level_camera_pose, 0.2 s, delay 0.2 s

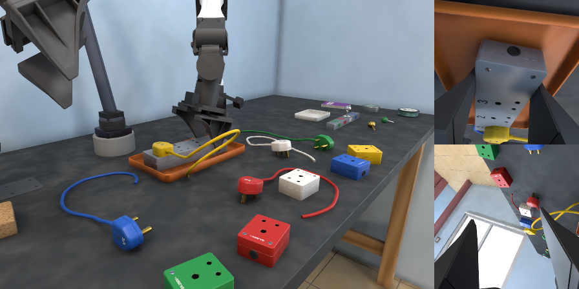R -178 45 349, 67 74 -9, -49 53 69, 75. L -18 233 701, -21 96 -18, 65 0 -76, 62. Camera 259, 0 32 95, 100 0 0
R455511337567574491451553569075 L496558425479596482565500424062

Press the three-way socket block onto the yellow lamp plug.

L496559425479596482566500424051
